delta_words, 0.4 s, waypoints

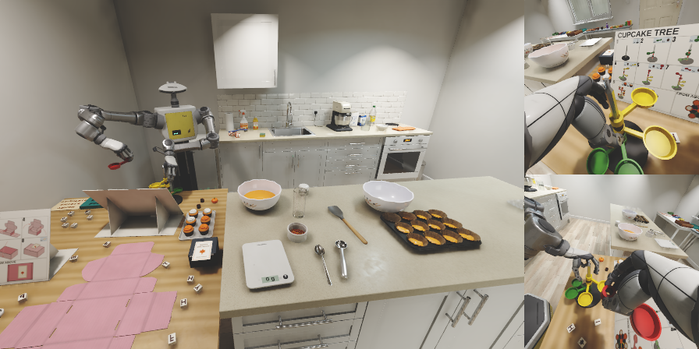R -788 429 1197, 8 92 39, 98 0 -19, 20, tips 15 31 134, 26 67 135, 7 67 135, -11 47 60. L -629 602 1290, -27 92 -30, -72 1 69, 62, tips 12 -12 134, 26 -90 135, 7 -90 135, -11 -43 71. Base. Camera 779, 0 41 91, 100 1 0

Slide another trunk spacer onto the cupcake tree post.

R right 0 close 15t498514497i498491498m500494497r500500500 L right 74 up 14 away 22 cw 5 close 1t500499500i500501500m500500500r500500500 B500500500
